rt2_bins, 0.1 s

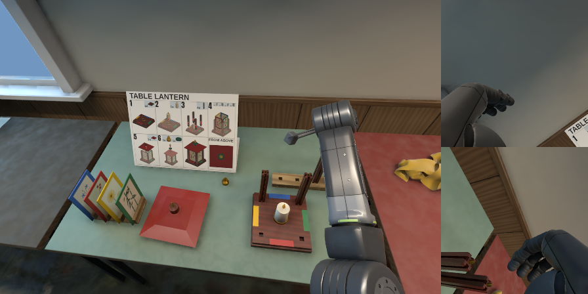R 499 -698 249, -14 -53 -84, 97 -25 0, 37, tips 15 21 124, 21 73 125, 4 73 125, -12 74 122, -28 76 109. L 549 62 585, 47 -17 -87, -81 30 -50, 96, tips 15 12 123, 21 -106 124, 4 -106 125, -13 -107 122, -28 -104 102. Base. Camera 101 -330 750, 66 -4 -75, -13 -99 -6

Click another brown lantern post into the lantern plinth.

0 129 121 121 128 128 128 156 128 128 128 128 128 128 128 128 128 128 128 128 128 128 128 128 128 128 128 128 128 0 128 128 128 128 128 128 128 128 128 128 128 128 128 128 128 128 128 128
